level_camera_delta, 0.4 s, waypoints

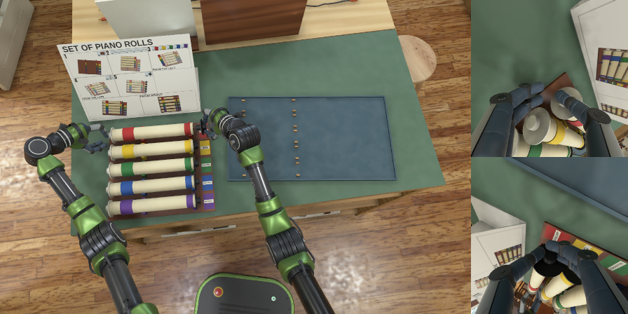R -104 1126 468, -44 87 23, 40 42 -81, 9, tips 0 -16 145, 12 3 144, -12 17 147. L -481 1158 427, 38 90 22, 50 -40 77, 17, tips 0 18 146, 12 -17 146, -12 -16 147. Base. Camera 1194, 0 95 30, 100 0 0

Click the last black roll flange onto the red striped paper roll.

R492522508501501492491t500504499i500500500m500493498 L500500500500500500501t500501500i500500500m500500500 B500500500
